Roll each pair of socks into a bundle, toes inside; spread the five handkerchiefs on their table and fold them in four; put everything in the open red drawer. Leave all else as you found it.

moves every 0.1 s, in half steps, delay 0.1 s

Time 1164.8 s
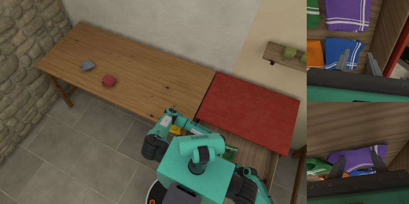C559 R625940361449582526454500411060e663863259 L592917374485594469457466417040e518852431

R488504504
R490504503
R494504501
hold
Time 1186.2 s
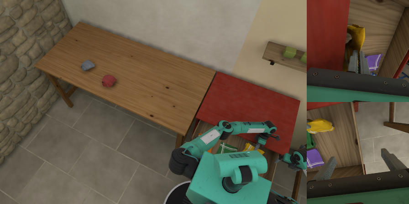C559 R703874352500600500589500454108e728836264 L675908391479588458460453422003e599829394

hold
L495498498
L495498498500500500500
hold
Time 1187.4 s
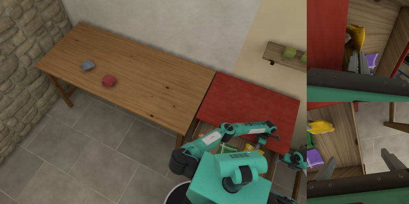C559 R703874352500600500589500454108e728836264 L675908390477587456460450423003e602829391

hold
hold
hold
hold
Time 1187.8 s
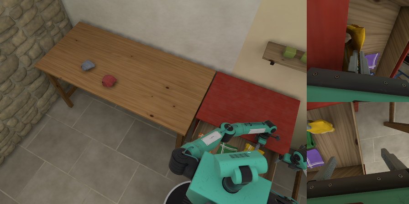C559 R703874352500600500589500454108e728836264 L675908391477587456460450423003e602829390

hold
hold
L491502491
L486508480502500499500
L483510475
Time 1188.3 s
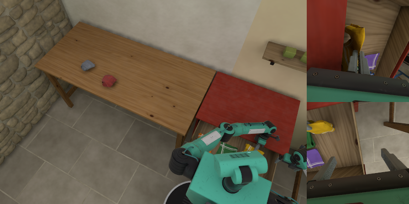C559 R704874352500600500589500454108e728836264 L674909389477587456460451423003e601830391

L484508477502500499500
L484510477504500498500
L485510476
L485510476504500498500e488502511
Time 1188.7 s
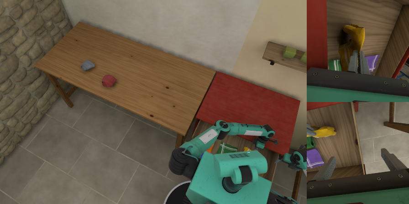C559 R703874352500600500589500454108e728836264 L671912384478588458460453422003e596832396

L485510476505500497500
L484508477505500497500
L484510477504500498500
L485510476505500497500
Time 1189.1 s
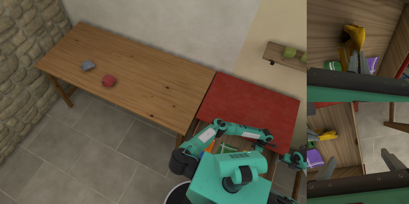C559 R703874352500600500589500454108e728836264 L669914380480590461459456420003e592833400

L485510476504500495500
L485510476508500494500
L484512477514500493500
L485512476516500492500
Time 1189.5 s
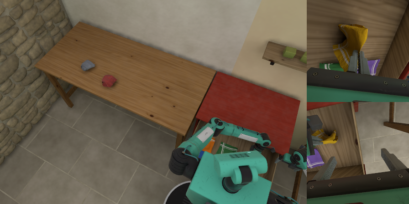C559 R703874352500600500589500454108e728836264 L666917374483593467457463418003e588834402

L486512478516500492500e494492510
L486514478516500492500
L487514480518500491500
L487516480521498489500
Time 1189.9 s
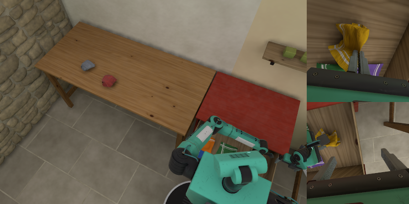C559 R703874352500600500589500454108e728836264 L663920369489597479455476414003e586833405

L488518481525498487500
L488520481527500486500
L488518481527500486500
L488520481527500486500
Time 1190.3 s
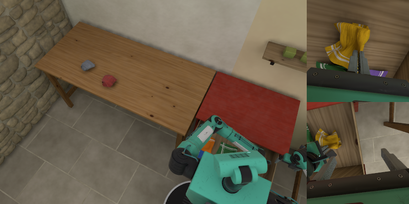C559 R703874352500600500589500454108e728836264 L661924366497600495455495411003e586832406

L490518485525500487500e518496486
L493510490516500492500
hold
hold
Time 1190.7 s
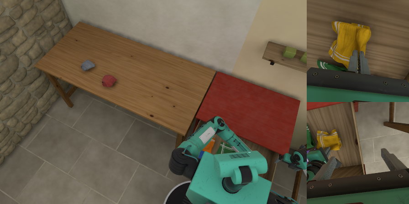C559 R703874352500600500589500454108e728836264 L660928363506599512455514412003e589831404

hold
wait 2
L500500500
hold
hold
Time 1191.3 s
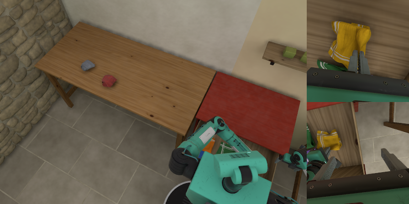C559 R703874352500600500589500454108e728836264 L660928362506599512455514412003e589831403

hold
L495492496510500493500
L495486494520500487500e503502496
L494482492525500487500e500514491
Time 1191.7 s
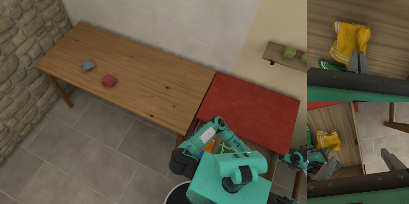C559 R703874352500600500589500454108e728836264 L660928362508599515455517412003e589831403

L494482492525500487500e503514489
L494482492527500486500e504516487
L494482492527500486500e499526485
L494480492525500487500e496532484
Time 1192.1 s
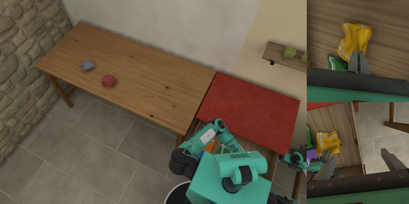C559 R703874352500600500589500454108e728836264 L659924360518592535458540418003e589834402

L495480494525500487500e495534482
L494480492525500487500e494534480
L494480492523498488500e496532479
L495488494514498493500e497520486
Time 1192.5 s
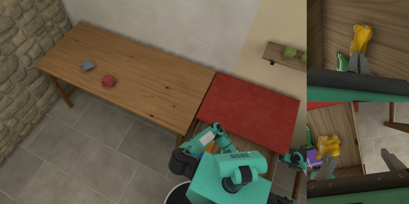C559 R703874352500600500589500454108e728836264 L658920359526582551463558427003e588841398

L498496496505500497500
hold
hold
L497498499
hold
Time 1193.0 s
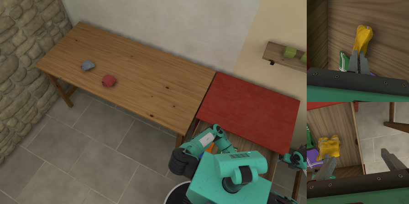C559 R703874352500600500589500454108e728836264 L658919358528579555464561430003e588844396

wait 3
L495508496
L494520492498500501500
L493524490496500502500
L493522490495500503500
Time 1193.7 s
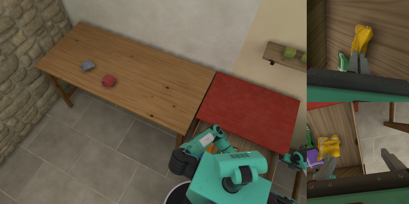C559 R703874352500600500589500454108e728836264 L657921357527579554464561429003e588845395

L494524492495500503500
L495526489492500502500
L495526489490500503500
L493524490491500505500
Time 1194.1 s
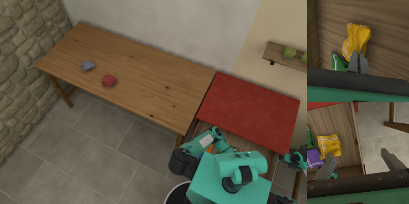C559 R703874352500600500589500454108e728836264 L656927355526582550462557427003e586848394

L493524490491500505500
L492522488489500505500
L492520488488500506500
L493520490488500506500
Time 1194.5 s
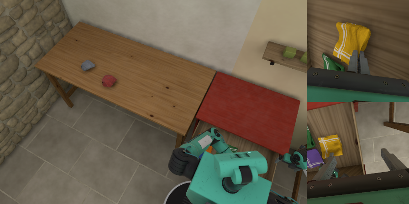C559 R703874352500600500589500454108e728836264 L655933353522587544460549423003e584851393

L493518490489500505500e498502501
L495514489488500504500
L495512491488500506500
L494512492488500506500
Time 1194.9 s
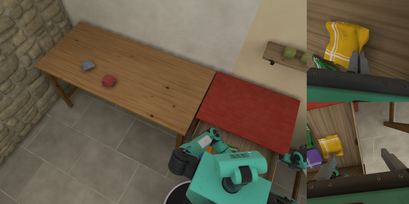C559 R703874352500600500589500454108e728836264 L654937351518591536458540418003e583852393

hold
hold
hold
L497496499496500502500
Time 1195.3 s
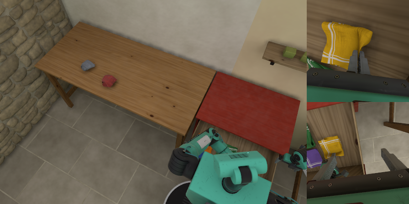C559 R703874352500600500589500454108e728836264 L654938350516594531458535416003e583853393

L497488499493502504500
L497486499491502505500
L495486496491500505500
L494492492488500506500
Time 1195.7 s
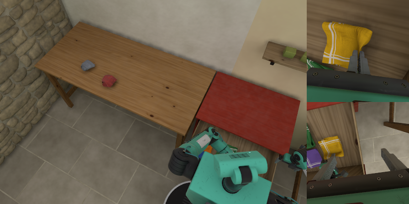C559 R704874352500600500589500454108e728836264 L653937350514595527456531416003e582852394

L494496492484500508500
L493498490482500509500
L493498486482500509500
L491498482482500509500
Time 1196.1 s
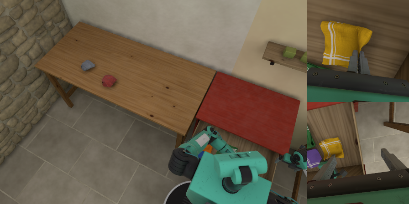C559 R703874352500600500589500454108e728836264 L652935348508598516455518412003e580852396

L487498480482500509500
L487498480480500510500
L487498480482500509500
L491498487489500505500
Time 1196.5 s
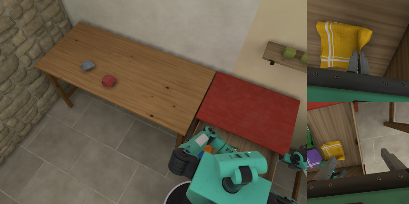C559 R703874352500600500589500454108e728836264 L650935344500600502454502411003e578854396

L495498496
hold
hold
L495498496498500501510
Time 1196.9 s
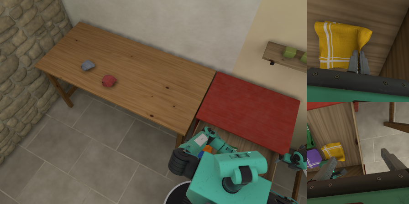C559 R703874352500600500589500454108e728836264 L650935342498600497454496411003e578854396

L494498492496500502513
L495500489494500501500
L495500489494500501508
L494498492495500503500
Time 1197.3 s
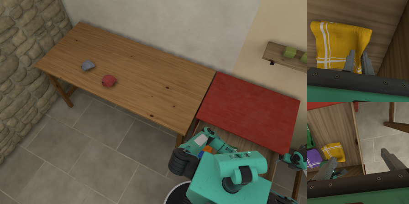C559 R703874352500600500589500454108e728836264 L649935341497600494454494411016e577855395

L494498492495500503500
L493498490491500505500e502498499
L492496488489500505500
L492494488488500506500
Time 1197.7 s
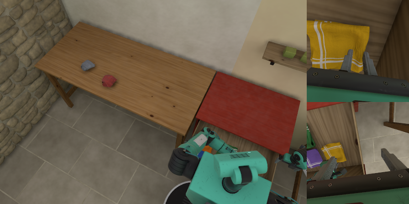C559 R703874352500600500589500454108e728836264 L648935339494599488455487412024e577855395

L492496488488500506500
L493496490488500506500
L493494490489500505500
L494482492493500504500
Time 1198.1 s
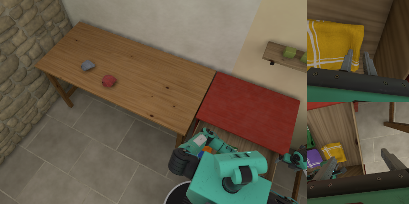C559 R703874352500600500589500454108e728836264 L646935336489597479456476414024e576856395

L495468496
L497462499
L499462503502500499512
L503464514509500495500
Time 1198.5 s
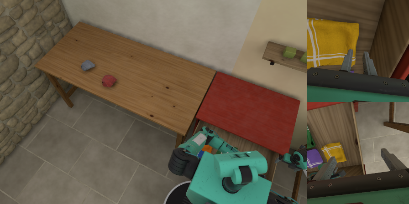C559 R703874352500600500589500454108e728836264 L646928336488597477456474414024e576855396

L507468528518500491521
L510470537521500489500
L510470537520500490510
L510468537520500490500
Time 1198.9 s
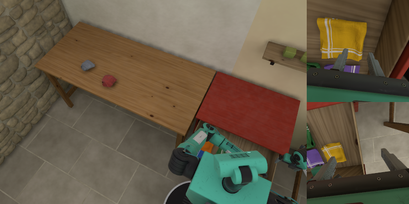C559 R703874352500600500589500454108e728836264 L648921342494599489455488412056e577850400

L510470533520500490500e512468519
L506480521512500494500
hold
hold
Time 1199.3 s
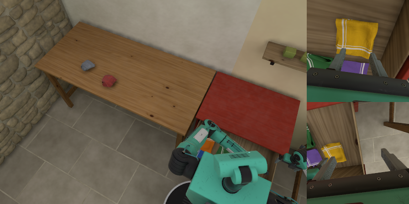C559 R703874352500600500589500454108e728836264 L650916348500600500454500411057e578844404

hold
L490516512
L484532526
L483538533
L482536531
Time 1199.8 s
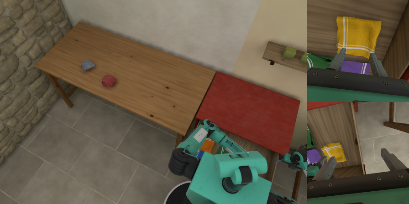C559 R703874352500600500589500454108e728836264 L649920351500600500454500411057e576845405

L482536531
L484536531
L490534516
L494532505
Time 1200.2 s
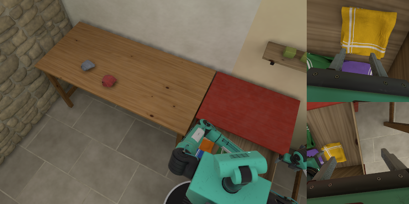C559 R703874352500600500589500454108e728836264 L646927357500600500454500411057e571848407

L497530499
L499530498
L499530498
L499528498e503508489
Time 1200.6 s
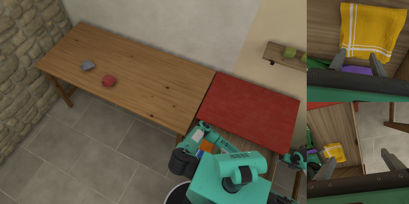C559 R703874352500600500589500454108e728836264 L645936358499600500454500411057e570851404

L498520501e504504494
L498514501e502504495
L499510498
L499508498
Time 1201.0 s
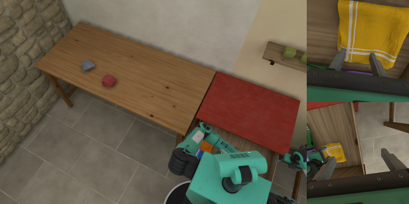C559 R703874352500600500589500454108e728836264 L645941359500600500454500411057e570853403

hold
L497500499
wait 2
L497502499
L497504499
L497504499
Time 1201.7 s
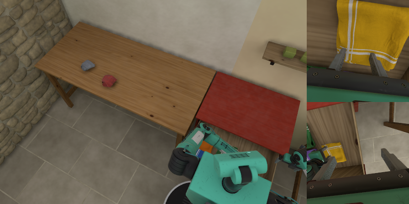C559 R703874352500600500589500454108e728836264 L645942358500600500454500411057e570853402

hold
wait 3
L499480498
L503454496
L505440497
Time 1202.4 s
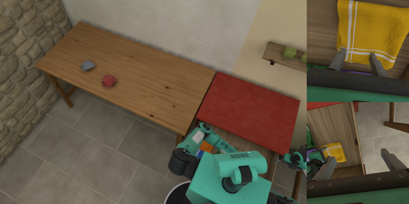C559 R703874352500600500589500454108e728836264 L645941358500600500454500411057e570853403

L504440498500500500504
L505440497e508470516
L505438497500500500505e511468517
L506438499
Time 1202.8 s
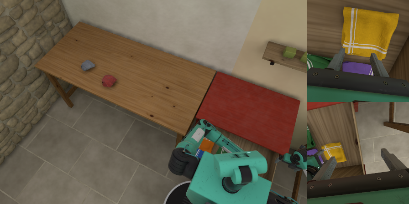C559 R703874352500600500589500454108e728836264 L647928358500600500454500411061e571847406

L506438499500500500504
L506438499
L504442500
L502464499
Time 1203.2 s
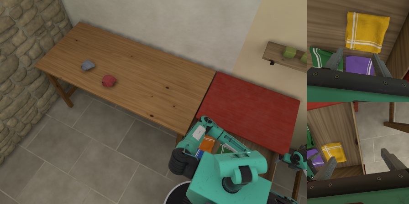C559 R703874352500600500589500454108e728836264 L649913358500600500455500411070e573841409

hold
hold
hold
hold
L493464508500494500506
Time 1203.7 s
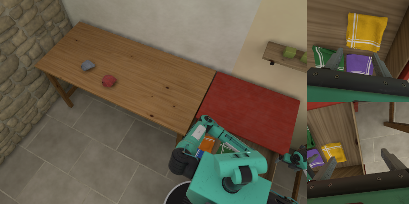C559 R703874352500600500589500454108e728836264 L649910358500600500455500411070e574840410

L489430517500486500510
L486418521502482499500
L486422521502482499506e489462526
L484428522500484500500e488464524
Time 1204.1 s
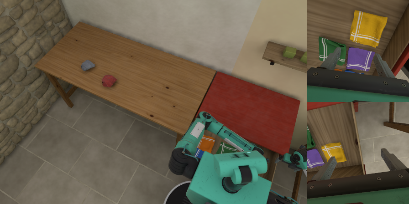C559 R703874352500600500589500454108e728836264 L647896361500600500464500407086e572835414

L482436523500484500504e484470522
L481450523500484500500
L480462526500482500500
L478474527500476500500
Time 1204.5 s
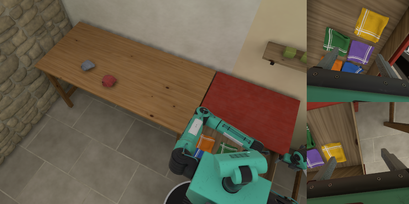C559 R703874352500600500589500454108e728836264 L644884367500600500476500403090e568828419

L479482529500472500504
R496498500 L476484528500470500500
R492498502 L474486529500468500500
R487496505 L473488532500468500500
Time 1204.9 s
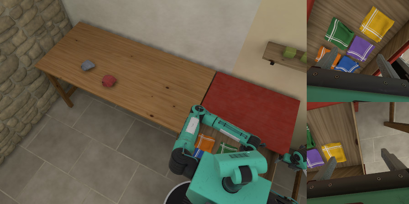C559 R703874352500600500589500454108e728836264 L639880373500600500498500400094e562827422

R483496506 L472488532500470500504
R480498510 L470488533500470500500
R475498513e501504524 L467488533500470500500
R470498515e506496529 L466488535500470500500
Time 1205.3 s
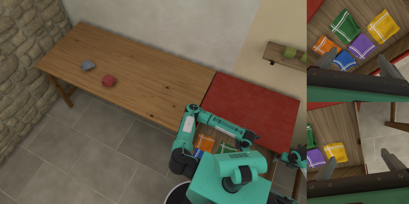C559 R700874354500600500589500454108e727838266 L633877380500600500521500402098e553828425

R466496517e507492532 L465490536500468500503
R463496519e501502538 L465492536500468500500
R458496519e499506541 L463492537500470500500
R453498522e500502545 L461492538500470500500
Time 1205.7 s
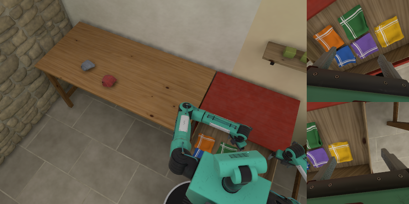C559 R692874358500600500589500454108e728837273 L626876388500600500544500410101e543827427

R450496526e500498552 L460492541500470500504
R448496526e497500555 L458494542500470500500
R447496527e497498560 L457496542500468500500
R443496529e494496564 L455494543500468500500
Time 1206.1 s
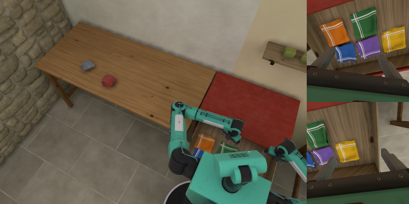C559 R682873364500600500589500454108e728837284 L617874398500600500564500423105e532827429

R442496532e493492566 L453494544500470500504
R439496534e491492570 L454496546500470500500
R436496533e488490573 L452498547500470500500
R434496534e479498574 L450498548500470500500
